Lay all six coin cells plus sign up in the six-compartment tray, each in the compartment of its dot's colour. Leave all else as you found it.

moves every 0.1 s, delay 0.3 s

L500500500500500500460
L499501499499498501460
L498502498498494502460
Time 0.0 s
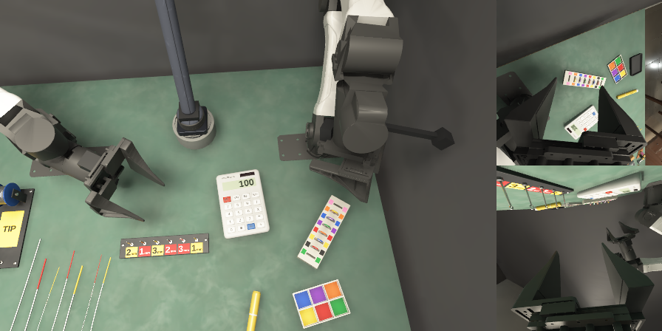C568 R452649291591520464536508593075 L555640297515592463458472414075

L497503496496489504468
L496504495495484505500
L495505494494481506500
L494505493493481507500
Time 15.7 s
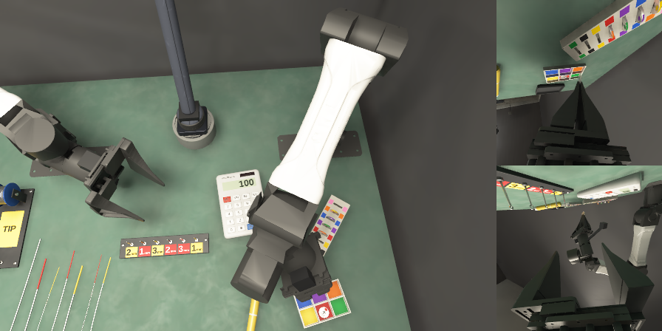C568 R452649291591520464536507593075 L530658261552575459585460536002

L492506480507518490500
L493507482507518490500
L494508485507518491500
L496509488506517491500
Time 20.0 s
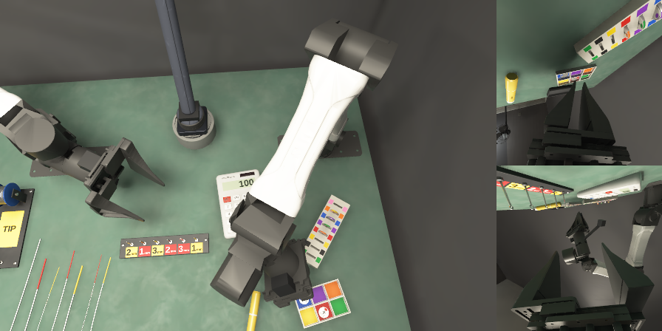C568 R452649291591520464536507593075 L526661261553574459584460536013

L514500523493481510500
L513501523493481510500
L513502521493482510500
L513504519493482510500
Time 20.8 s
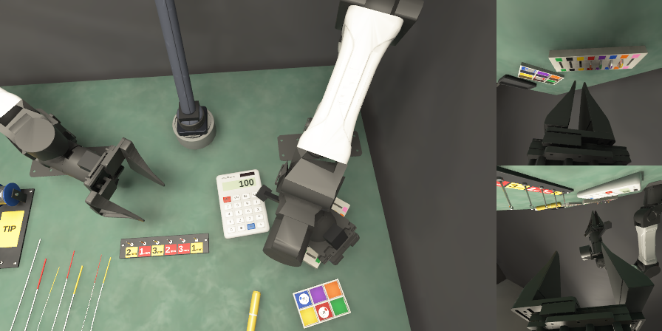C568 R452649291591520464536508593075 L536661276550581469563491577013

L502505503497494504500
L501503501
hold
L500501500
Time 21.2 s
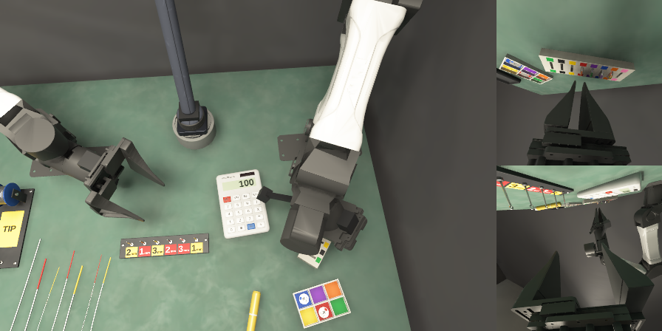C568 R452649291591520464536507593075 L538663279548583472550500586013

L500501500500499500500
hold
hold
hold
L501503501500499501500
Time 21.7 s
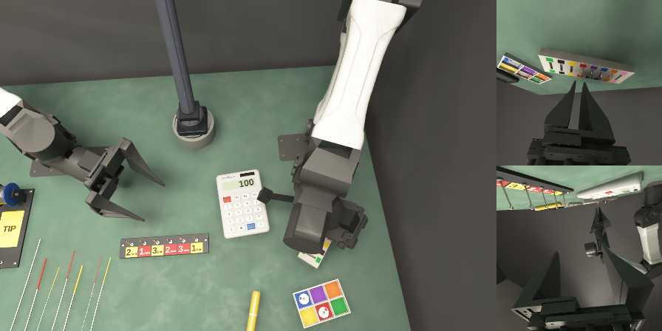C568 R452649291591520464536508593075 L538664279547583471550502587013

L501505501
L500508501
L500509500499499500500
L501510500
L501509500
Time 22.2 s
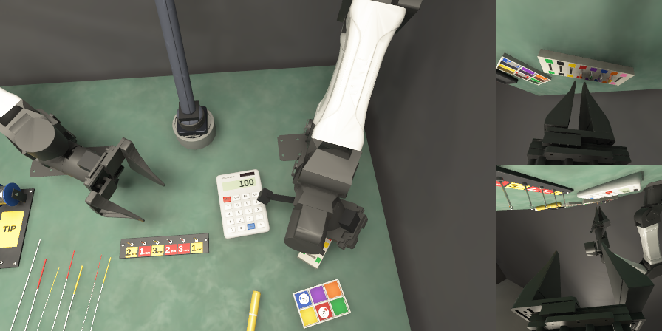C568 R452649291591520464536508593075 L538665280547584472549502587013

L500507500
L501505500
hold
hold
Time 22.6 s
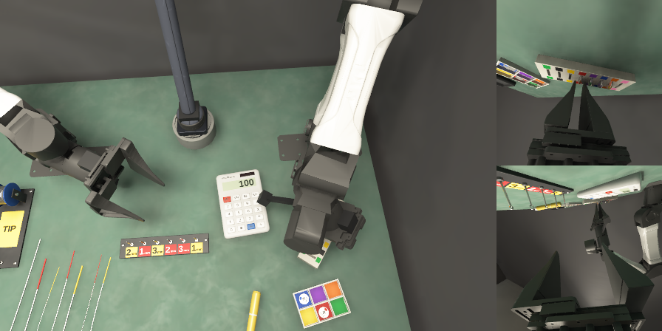C568 R452649291591520464536508593075 L538668279547584472548503588013

hold
L500501500500499500487
hold
L501501500
hold
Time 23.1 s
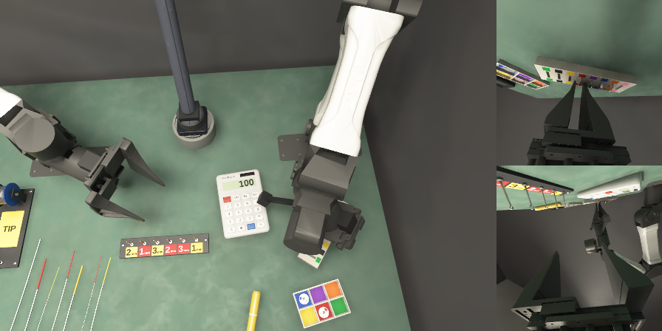C568 R452649291591520464536508593075 L538669279547584472548503588013

hold
hold
hold
L500495500
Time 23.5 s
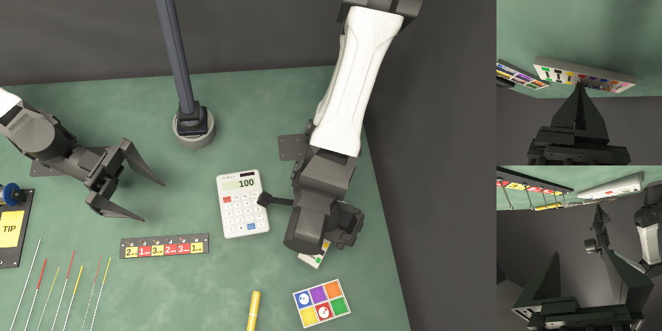C568 R452649291591520464536508593075 L538669280547584472547503588002

L500489500
L501481499497500503500
L501476495494500507500
L502476484490501512500
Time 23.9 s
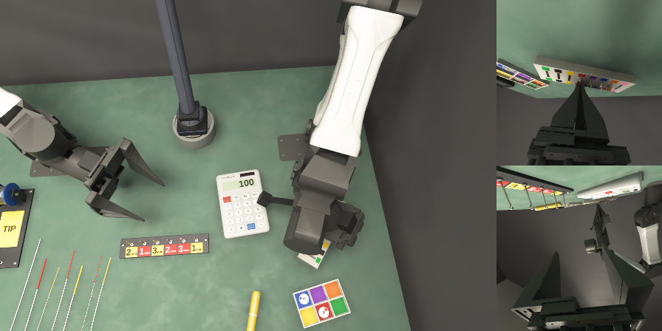C568 R452649291591520464536508593075 L538668280547584472548503588002

L503481471487501515500
L505490461485501516500
L505497456485501516500
L505503457485502516500
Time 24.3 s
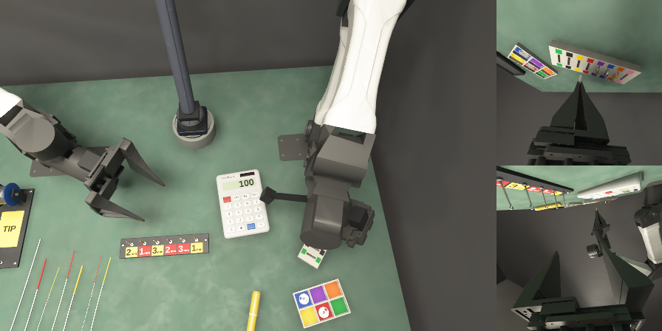C568 R452649291591520464536508593075 L538660276538585465547515587002

L505509461485502516500
L505514469486501515500
L504515477488501514500
L503513486490501511500
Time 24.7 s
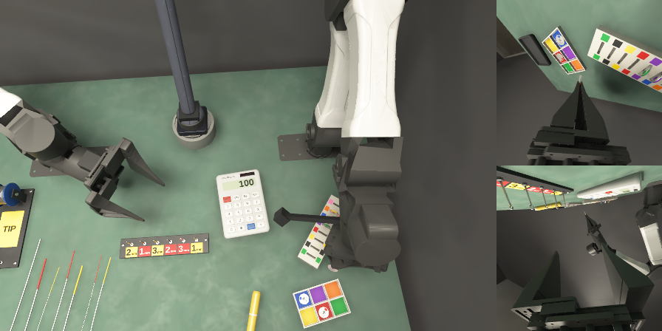C568 R452649291591520464536507593075 L540659260519583447542541581002

L502511492492501509500
L501508497
L500505499498500503500
hold
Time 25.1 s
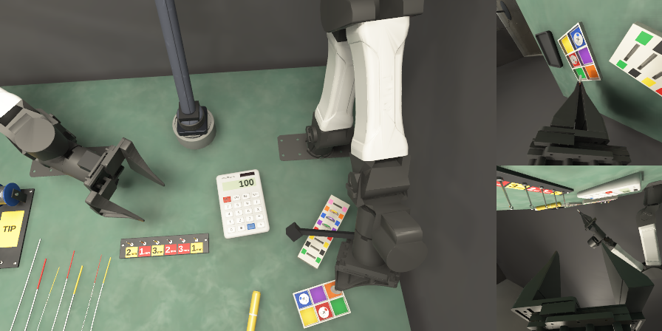C568 R452649291591520464536508593075 L541664252505576435535560572002

L500502501
hold
hold
hold
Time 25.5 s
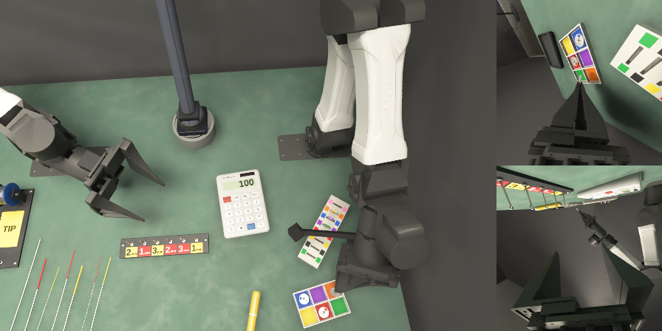C568 R452649291591520464536508593075 L541666251502574432533563570002

L501504501
L501507502500499500500
L500511503
L501512502
L502512501501499500500
L500510500
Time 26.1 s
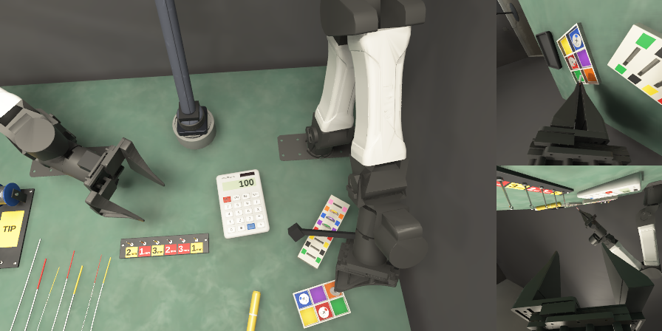C568 R452649291591520464536508593075 L541667252503574433533563570002

L501508500500499500500
L501506500500499500511
hold
hold
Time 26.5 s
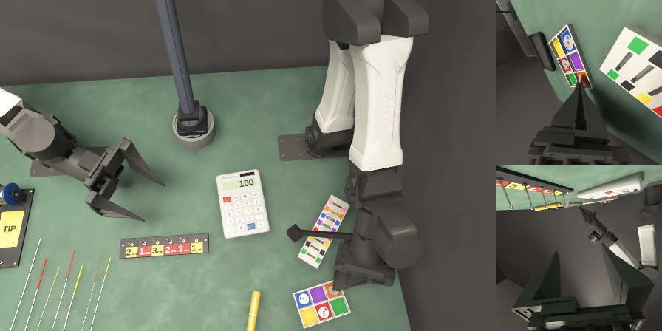C568 R452649291591520464536508593075 L541671252503574433532563571002

hold
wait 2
L502499503
L503496505
L504492508503500497500
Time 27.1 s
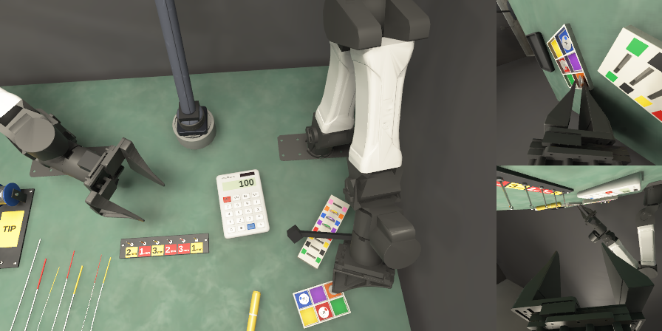C568 R452649291591520464536508593075 L541672252503574433532563571013

L505487511506499493500
L505482516510499489500
L502477522512500486500
L499478532514500484500
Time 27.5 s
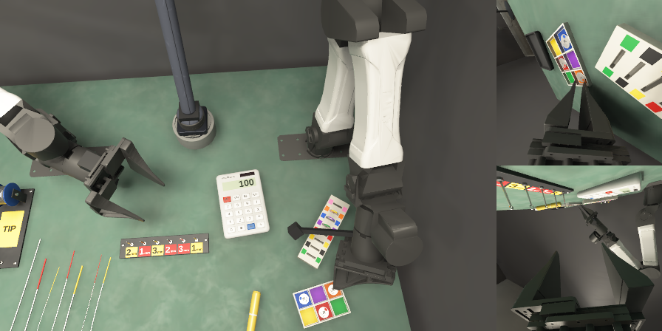C568 R452649291591520464536507593075 L542670254505576435533560573013

L497481541515500484500
L495488546515500483500
L494493544514500484500
L494500537514500484500
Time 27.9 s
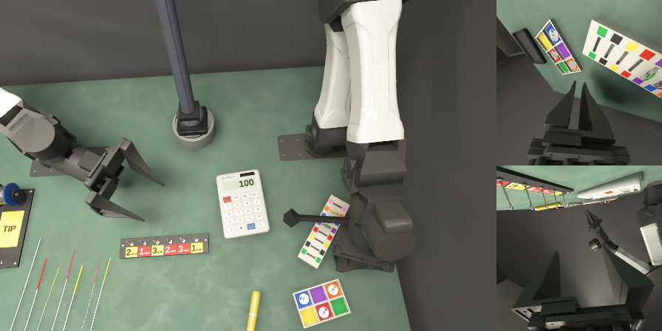C568 R452649291591520464536508593075 L543663264520583448542541581013

L496503528512499485500
L498505517509500488500
L499506509507500491500
L500505503504500494500
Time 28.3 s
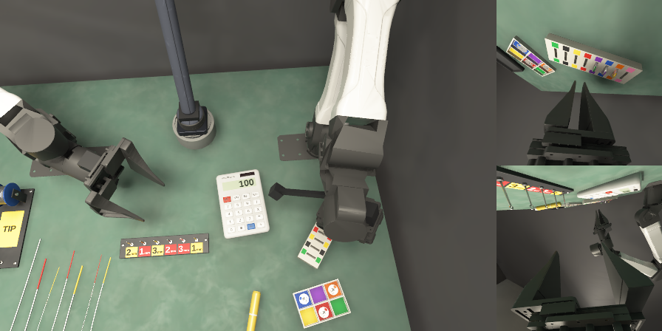C568 R452649291591520464536508593075 L541662279537586465548515587013

L499503501
L500501500501500499500
hold
hold
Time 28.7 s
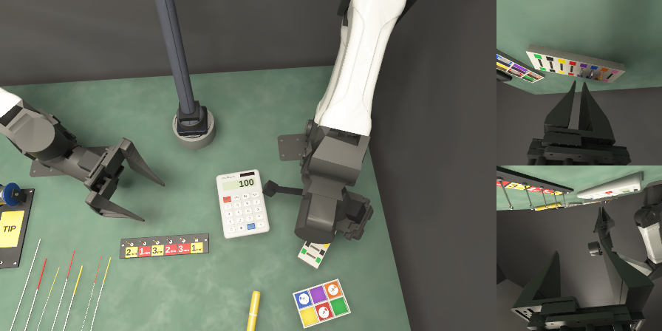C568 R452649291591520464536507593075 L540664283547584472549502587013

L499499500500500500500
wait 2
L500501500
L500504500
L500507501499499500500
L500509501
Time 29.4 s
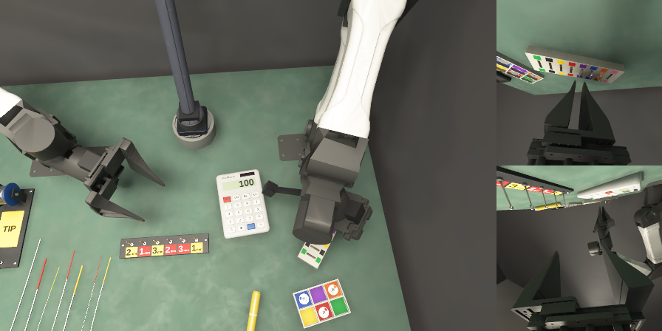C568 R452649291591520464536508593075 L540664283547584473549501587013

L501510501
L500508500
L499506500
L501505501
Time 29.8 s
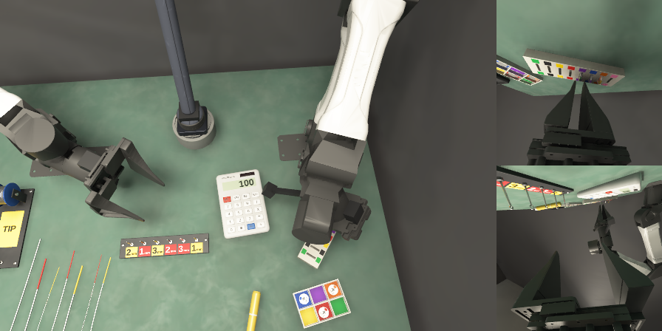C568 R452649291591520464536508593075 L540667283547584472548502588013

hold
L500502500
hold
L500501500500500499487
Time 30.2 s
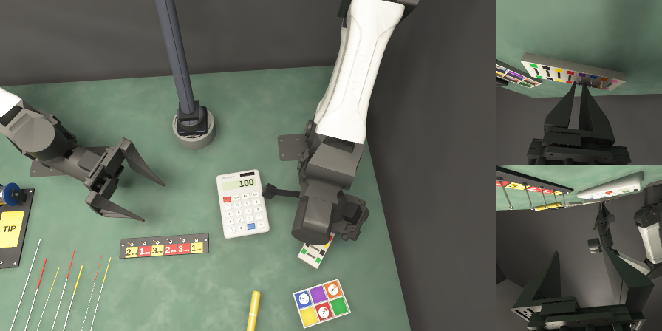C568 R452649291591520464536508593075 L540669283547584472548502588013

hold
hold
hold
hold
hold
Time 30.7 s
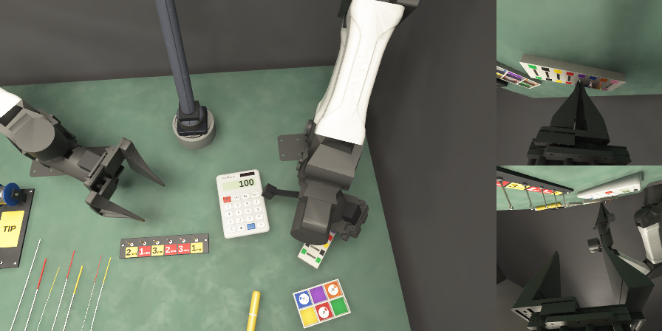C568 R452649291591520464536508593075 L540669284547584472548502588002

L501495500
L501489500500500500500
L500480498497500503500
L500476494494500506500
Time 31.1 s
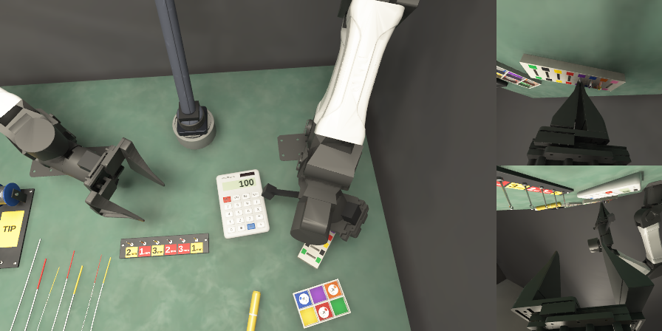C568 R452649291591520464536508593075 L540669283547584472548502588002

L501477482491500510500
L502483469489500512500
L503489459488500513500
L503494453487501513500
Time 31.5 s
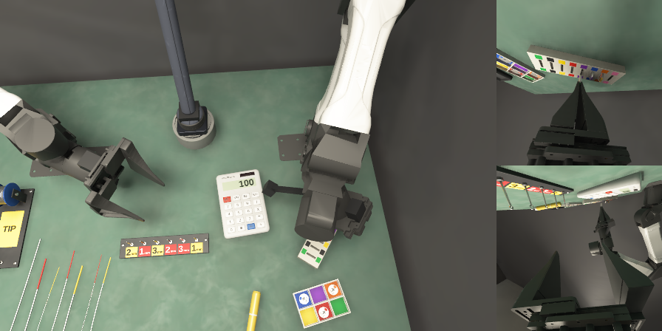C568 R452649291591520464536507593075 L540663283544584470547507588002

L504499450487501513500
L504504450487500513500
L504507453487500513500
L504509457487500513500
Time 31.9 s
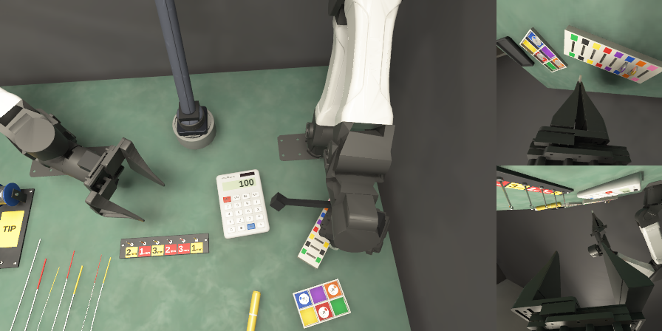C568 R452649291591520464536507593075 L541659270531585457545527585002

L504511465487500513500
L503514474489500512500
L502513485492500510500
L501511492494500508500
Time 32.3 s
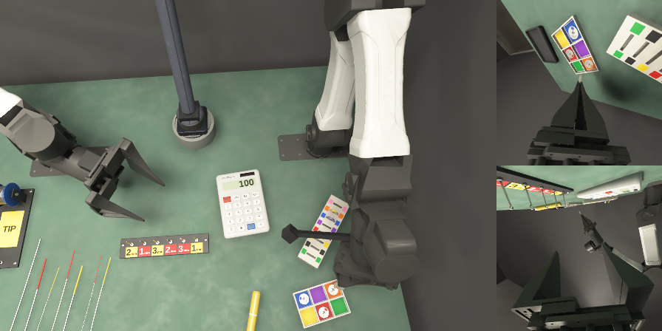C568 R452649291591520464536507593075 L542661252516581443539548579002

L501507497496500505500
L500505499
L500503499499500501500
hold
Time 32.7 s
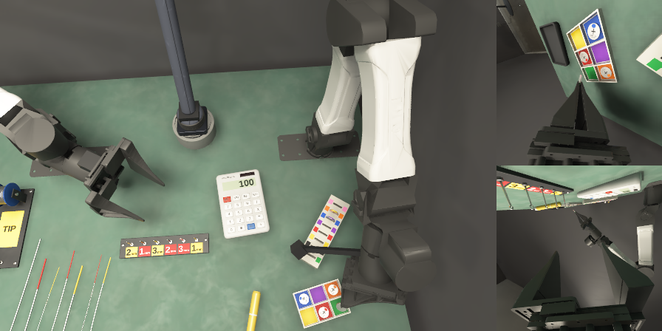C568 R452649291591520464536507593075 L543665244506575434531562572002

hold
hold
L501504501
L502507502
